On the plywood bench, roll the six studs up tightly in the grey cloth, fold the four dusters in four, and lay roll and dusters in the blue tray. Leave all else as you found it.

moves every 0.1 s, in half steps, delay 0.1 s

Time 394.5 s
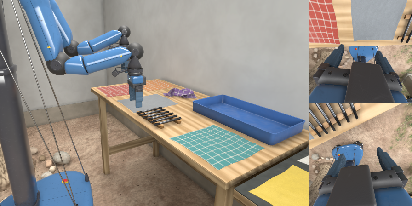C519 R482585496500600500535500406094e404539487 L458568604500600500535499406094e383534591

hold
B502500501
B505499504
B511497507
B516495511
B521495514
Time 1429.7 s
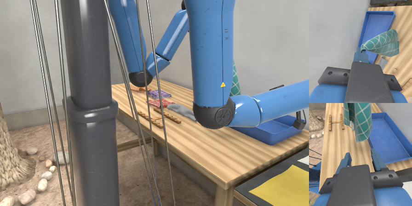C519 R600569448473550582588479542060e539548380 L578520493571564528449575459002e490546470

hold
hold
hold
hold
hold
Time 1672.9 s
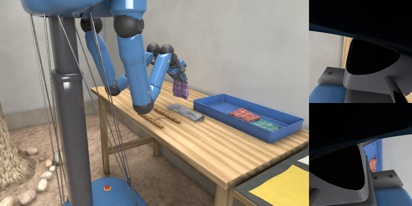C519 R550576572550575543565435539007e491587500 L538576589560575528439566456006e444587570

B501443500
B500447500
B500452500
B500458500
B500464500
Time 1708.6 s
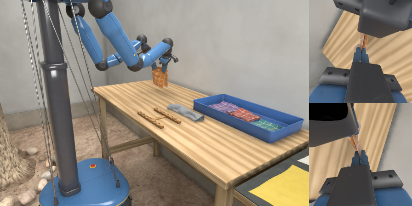C519 R523579664496588547549461578007e475552579 L507576670542588520460538417003e414564638

R535488496502518499500 L539488509504518500500
R535490496502518499500 L540490511504516500500
R533492496499520498500 L542490510504516500500
R534494498499520498500 L542492510504518500500
R537494499499520498500 L542492512503518501500
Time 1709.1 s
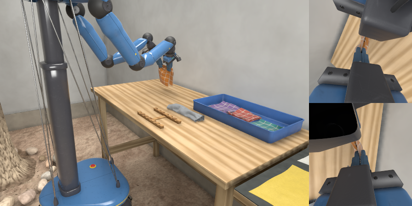C519 R532577663505588548562460567006e477551579 L518573672545588517446541426003e424559641

R538492501499520498500 L545492513503518501500
R538492503499518498500 L545492513503518501500
R536494502499518498500 L545492513503518501500
R534494503498518496500 L545492513503516501500
R532494503497516497500 L542494512503514501500
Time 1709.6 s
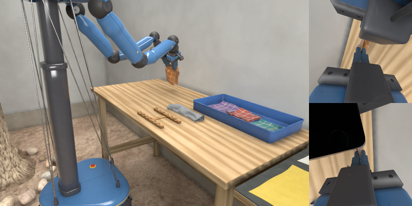C519 R542575663515588545573459555006e481548581 L531571675546588511434542438003e433552645

R530494504497516497500 L538494512503514501500
R528496503497514497500 L533494510501512502500
R523498503497510499500 L530496509501510502500
R519496503497508499500 L525498507501506502500
R514498503497506497500 L518496505501504502500
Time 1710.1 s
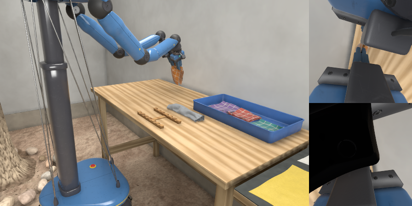C519 R550574664522589540578459547006e484543584 L541570678545589507426541446003e442543649

L510496502
hold
hold
hold
hold
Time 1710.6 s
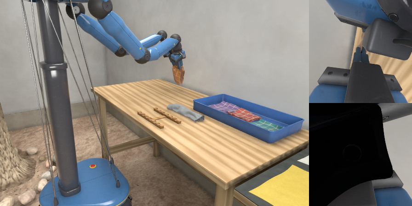C519 R552574665524589539579459546006e485542586 L543570679544589506426541447003e444541650

hold
hold
hold
hold
hold
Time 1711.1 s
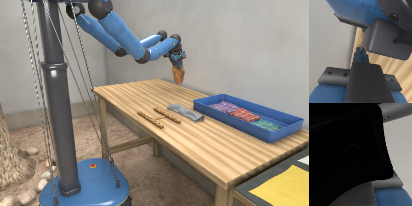C519 R552574665524589539579459546006e485542586 L543570679544589506426541447003e444541650

hold
hold
hold
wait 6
B500498500
B500492500
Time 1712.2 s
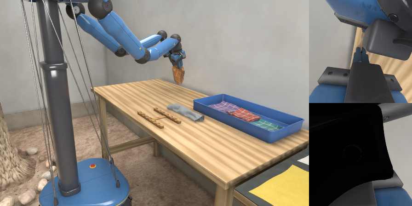C519 R552574665524589539579459546006e485542586 L543570679544589506426541447003e444541650

B500483500
B500475500
R506500493501500502500 B500469500
B500462500
R501498497 B500456500
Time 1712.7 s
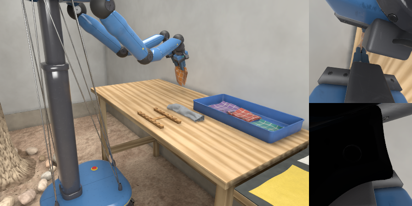C519 R557574656524589538579459546006e490542577 L548570670545589506426541447003e450541641

B500451500
B501446500
B501441500
B500438500
B500437499
